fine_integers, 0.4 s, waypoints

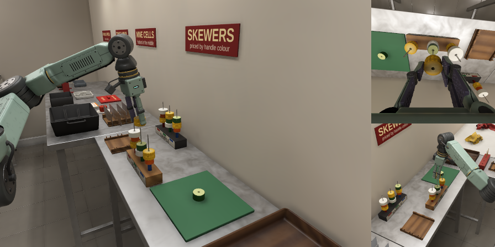R 652 193 213, 17 1 -98, -3 100 0, 40. Camera 359 -573 489, 50 79 -35, 84 -54 0
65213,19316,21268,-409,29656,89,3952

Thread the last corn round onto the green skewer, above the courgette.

65244,19214,20747,-420,29647,97,2995
